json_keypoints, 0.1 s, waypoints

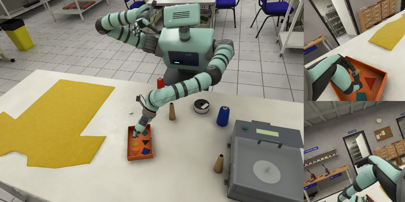R 483 -80 1240, 59 76 -27, 80 -54 26, 81, tips 13 -10 103, 18 89 104, 3 90 105. L 729 -101 854, -2 -37 -93, -100 5 0, 6, tips 15 -25 90, 15 -51 92, 5 -37 56. Camera 1198 223 1563, -67 -31 -68, -33 94 -11
{"right": {"points": [411.9, -171.3, 1272.7, 442.8, -53.5, 1227.0, 523.5, -107.4, 1253.3], "thumb": [12.6, -10.3, 103.3], "index": [17.8, 89.0, 104.3], "middle": [3.4, 89.6, 105.3]}, "left": {"points": [731.6, -57.5, 965.7, 716.2, -100.7, 854.1, 742.4, -102.0, 854.1], "thumb": [14.9, -25.2, 90.0], "index": [14.9, -50.7, 91.9], "middle": [5.4, -37.5, 55.7]}}

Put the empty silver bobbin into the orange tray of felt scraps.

{"right": {"points": [412.0, -171.4, 1272.6, 443.0, -53.7, 1226.8, 523.7, -107.6, 1253.3]}, "left": {"points": [731.4, -56.7, 952.2, 716.9, -99.6, 840.4, 740.5, -101.0, 840.4], "thumb": [14.9, -26.2, 89.2], "index": [16.1, -47.3, 89.6], "middle": [5.4, -37.5, 54.5]}}
